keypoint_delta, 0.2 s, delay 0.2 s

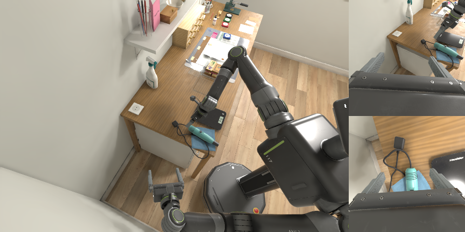R 169 954 555, -31 95 3, 55 15 82, 110. L 1 776 184, -17 45 88, 98 14 13, 110. Camera 1848, 5 85 52, 100 -6 0

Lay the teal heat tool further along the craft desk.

done
